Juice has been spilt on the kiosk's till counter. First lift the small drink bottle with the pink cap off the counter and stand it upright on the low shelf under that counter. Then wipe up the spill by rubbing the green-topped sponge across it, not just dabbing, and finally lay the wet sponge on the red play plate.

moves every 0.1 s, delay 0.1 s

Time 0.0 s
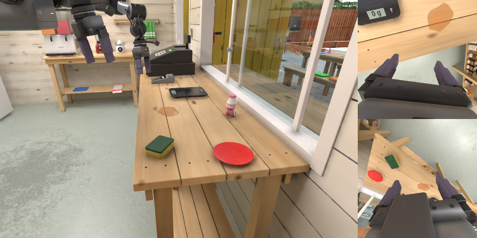C525 R436532425516599503417511555094e375442373 L455564526510598483473486405094e412480599

hold
B504500506
B516500520
B530500537
B541499550
B547497558
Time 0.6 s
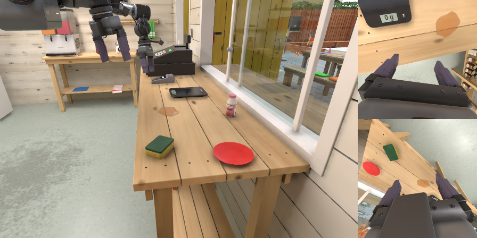C525 R451532435516599505413511548094e389442377 L462565537512598484481486403094e413480604

B546496557
B539497549
B528498536
B514499518
hold
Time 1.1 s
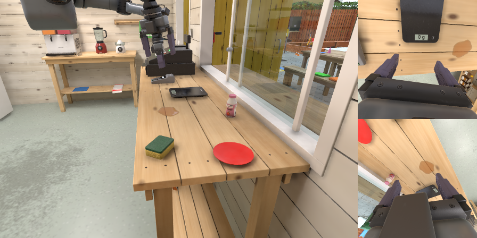C525 R484532461514599507406511532094e437441394 L477564563515598486499486401094e415480621

hold
hold
hold
hold
hold
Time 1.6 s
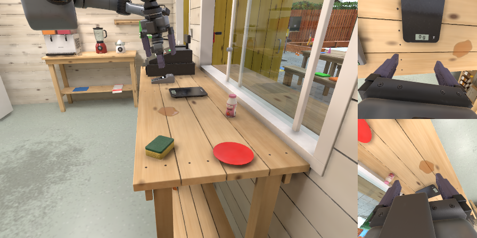C525 R483532460514599507406511532094e438442394 L476564563514598486499486401094e415480622

hold
R502500501501501500500
R505499503503503499500
R509499505505506498500
R514498507507508497500
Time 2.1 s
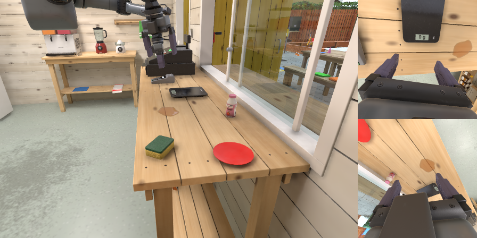C525 R485532461516598510407511536094e438443394 L476564563514598486499486401094e415480622

R518497509509511497500
R523496510511514496500
R527494511514517495500
R531493511517519496500
R535492511519521496500
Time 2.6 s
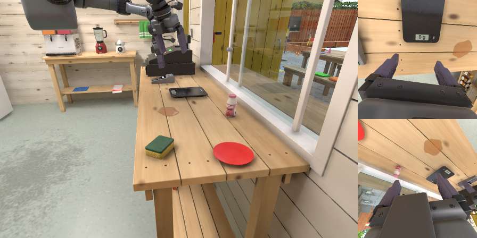C525 R497530466528593525421507561094e436451390 L476564563514598486499486401094e415480622

R539491509520524497500
R541489507522526498500
R543489504525528498500
R545491501527529499500
R546492498528530501500
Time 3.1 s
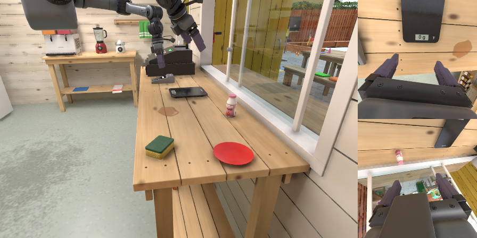C525 R520524469549576543459476588094e434471386 L476564562514598486499486401094e415480622

R547494494530531503500e498548507
R546498492532532504500e499553512
R544504491533532506500e500551516
R542508490534532508500e501550521
R539515490535532509500
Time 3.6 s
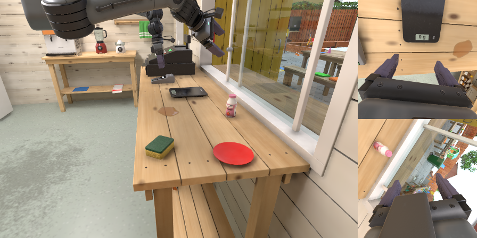C525 R545524465572554545514426566094e434498391 L476565563514598486499486401094e415480622

R534522493535531511500
R530529497535530513500
R527534502535529513500
R522539507534528514500
R516543514533527516500
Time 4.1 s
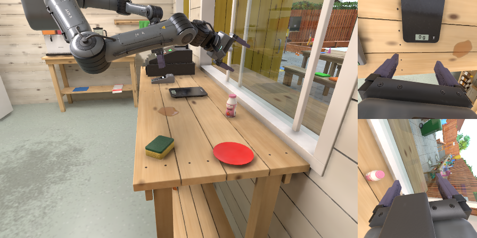C525 R562539463583545532551415487094e436523409 L476564562514598486499486401094e415480622

R512544521532527517500e504528545
R508545525530527518500e505522546
R503544526528528520500e505518547
R498541525527530522500e506514547
R493534518522531522500e506508542
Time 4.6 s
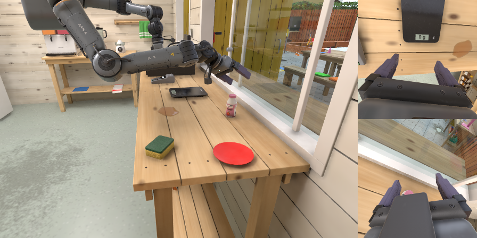C525 R567561473580557519549456425094e439537435 L476564563514598486499486401094e415480622

R490524508516530521500e507503532
R488515500511526518500e508499523
R487508495507522516500e507498517
R487505494505520514500e507497513
R488503494504517512500e506497510
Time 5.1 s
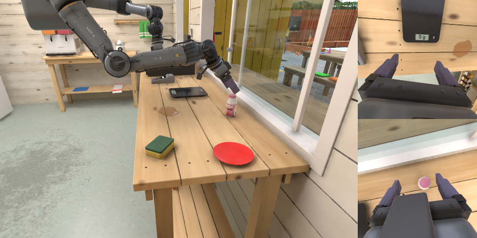C525 R562574477560580501509495401094e443539451 L476564563514598486499486401094e415480622

R488501494503515510500
R490499495502513509500
R491499496501510507500
R493499497501507505500
R495500498501505504500
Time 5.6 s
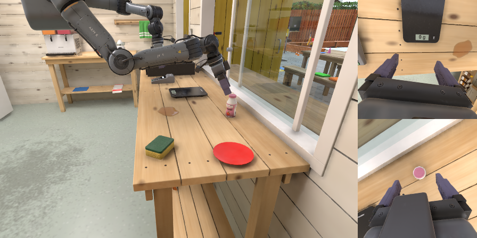C525 R555574475543590491481500402094e445538456 L476564563514598486499486401094e415480622

R498500499
hold
R499500500500500500500
hold
hold
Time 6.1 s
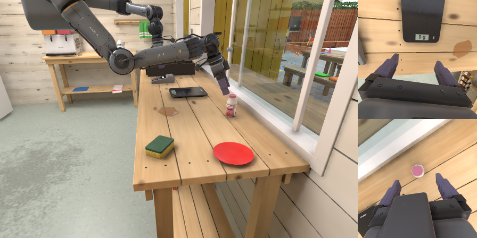C525 R554574474540591491477500403094e446538457 L476564563514598486499486401094e415480622

R505510498500500500472
R509521496
R513528495
R515531495
R514529496
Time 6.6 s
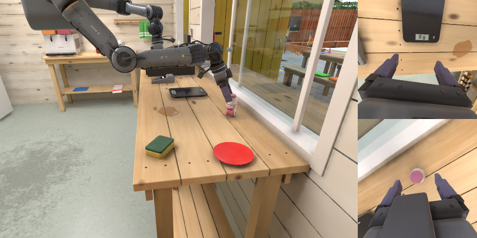C525 R558584472540591491477500403081e448536457 L476564563514598486499486401094e415480622

R511525497
R508519498
R506513499
R503506499
hold
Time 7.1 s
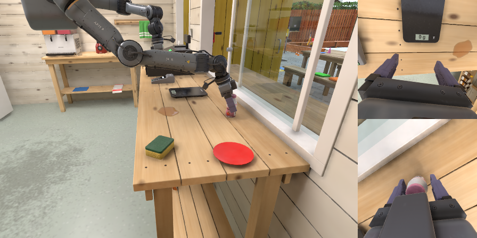C525 R563595471540591491477500403066e453531459 L476564563514598486499486401094e415480622

hold
R500501500500500500476
hold
hold
hold
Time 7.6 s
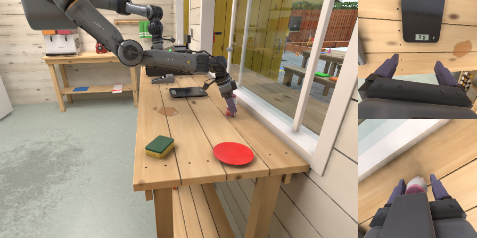C525 R563595471540591491477500403065e454531459 L476564563514598486499486401094e415480622

hold
hold
hold
hold
R499496500
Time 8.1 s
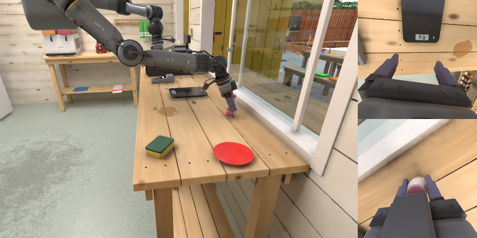C525 R563595471540591491477500403045e454531459 L476564563514598486499486401094e415480622

R499490500
R500482500
R501474500
R501472500
R501476500
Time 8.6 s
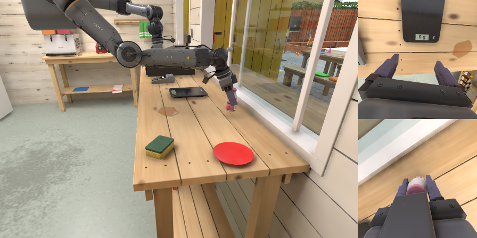C525 R563586471540591491477500403045e453532458 L476564563514598486499486401094e415480622

R500484500
R500493500
hold
hold
hold
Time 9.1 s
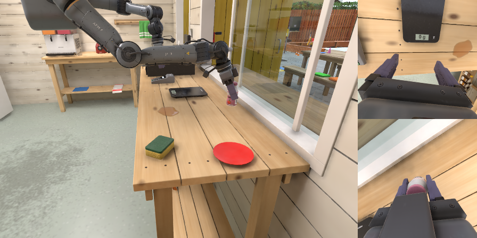C525 R563581471540591491477500403045e453532458 L476564563514598486499486401094e415480622

R489498492499503500505 L489505499
R476497483499507500500 L476511498
R464499475500509500500 L466516497
R459500471500510500500 L464518498
R457499469499512499500 L463518498
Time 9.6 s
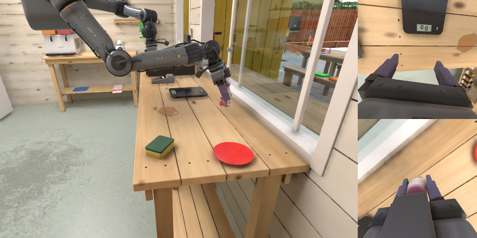C525 R554580465540591487469500405045e444538453 L467569562514598486499486401094e412484626

R456500468499512499500 L462518497
R456500467499512500500 L462518497
R456500468499512500500 L462518497
R456499468499512500500 L462518497
R455500468499512500500 L462518497
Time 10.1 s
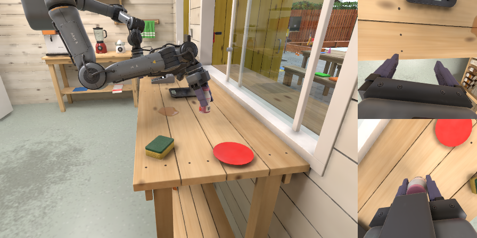C525 R526579446536590476447499415045e422548441 L444580561515598486499486401094e403491633

R455500468499512500500 L462518497
R455500467499512500500 L462518497e486511508
R456500468499512500500e460499483 L462518497
R456500468499512499500 L463518497
R455500469499512499500 L463519498
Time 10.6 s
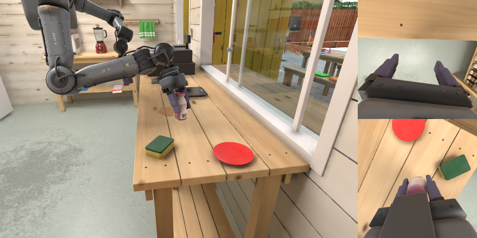C525 R501579428531589467429499430045e400549430 L423590559515598486499486401094e395498637

R455499469499511500500 L462518497
R456499469499511500500 L463517497
R456500469499512500500 L466516498
R456500468499512500500 L473513498
R455500469499512500500 L481509498
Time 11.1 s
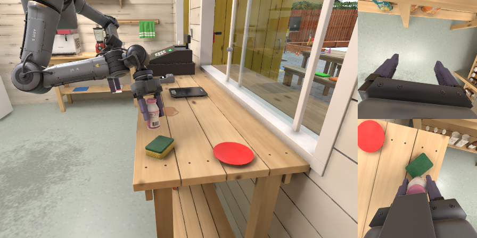C525 R476579411524588460415498447045e376545425 L403599558514598486499486401094e385507640

R456502469499512499500 L490505500
R456506469499511499500
R457511470499511500500
R458517472499512500500
R460524473499512499500
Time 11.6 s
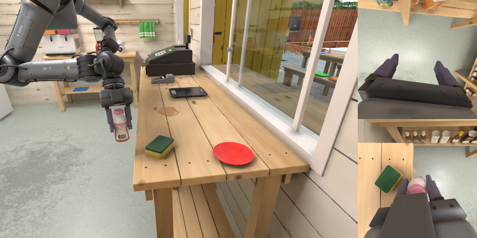C525 R453581396516588455406499465045e355540432 L399601558514598486499486401094e381509641

R463528475499511499500
R466532477499511500500
R470533480499511500500e491496506
R477528484499509500500
R483520489499506500500
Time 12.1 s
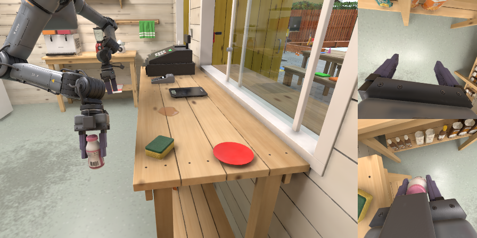C525 R431599382505587450401499488045e346538442 L399601558514598486499486401094e381509641

R491511495500503499500
hold
hold
hold
hold
